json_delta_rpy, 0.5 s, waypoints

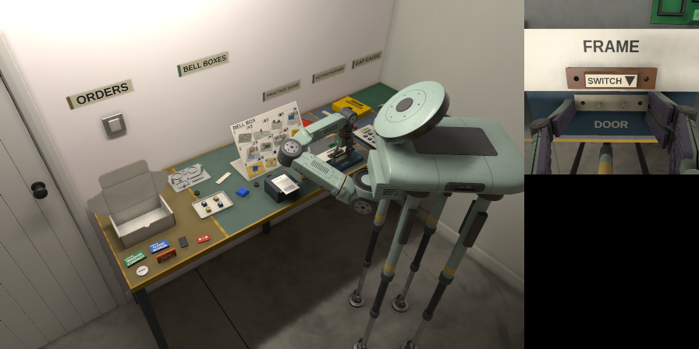R 285 -395 36, 1 0 -100, -77 -63 -1, 92. Base. Camera 525 1126 1221, 8 -75 -65, -100 -9 -2

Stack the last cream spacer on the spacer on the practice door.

{"arm": {"grip": 0.88}, "base": {"forward": -0.2, "left": 0.0, "turn_left": 0.0}}
